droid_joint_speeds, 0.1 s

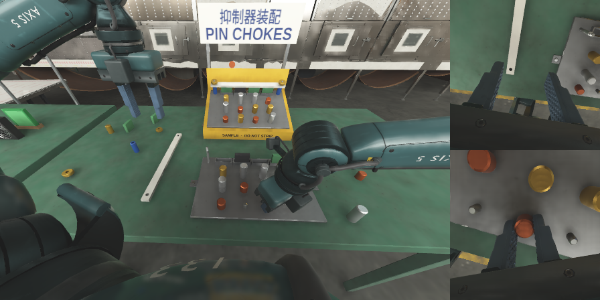R joints 112 19 -105 122 -83 67 50, 331 6 877, 11 14 -98, 78 -63 0, 21. L joints 136 70 -102 113 -63 113 64, 339 328 1059, 0 1 -100, 29 -96 -1, 51. Torso joints 280. Base. Head 23 40. Camera 108 33 1217, 71 30 -64, 39 -92 0

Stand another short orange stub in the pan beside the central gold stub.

[0.00, 0.00, 0.00, 0.00, 0.00, 0.00, 0.00, 0.71, 0.00, 0.00, 0.00, 0.00, 0.00, 0.00, 0.00, 0.54, 0.000, 0.000, 0.000, 0.00, 0.00, 0.00]
